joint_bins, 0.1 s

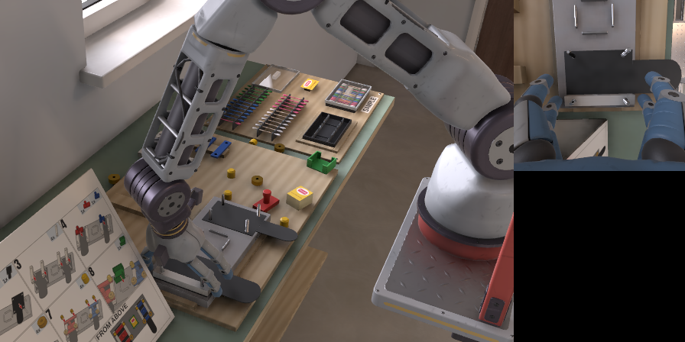R joints -33 49 111 -32 36 -119, 687 185 58, 0 -37 -93, -100 0 0, 126, tips 18 -72 147, 18 71 147, -18 68 148, -18 -68 148. Torso joints 462. Camera 245 1003 899, 30 -77 -56, -91 -40 6

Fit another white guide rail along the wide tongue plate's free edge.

128 126 129 129 129 127 255 128 128 128 128 128 128 128 128 128 128 128 128 128
